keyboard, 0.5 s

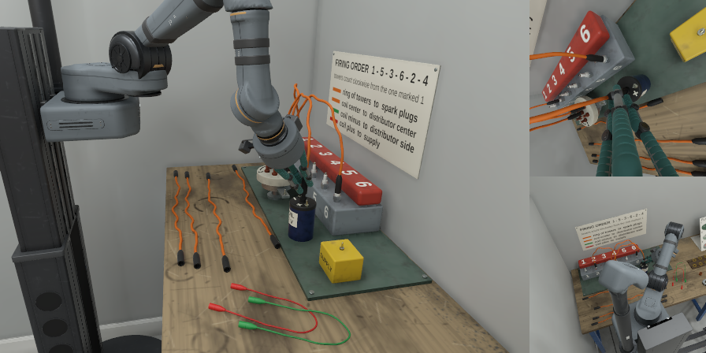R 104 350 843, 40 76 51, 43 33 -84, 20. Base. Camera 515, 1 37 93, 100 -3 0

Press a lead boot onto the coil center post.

> d2 f18 w3 x10
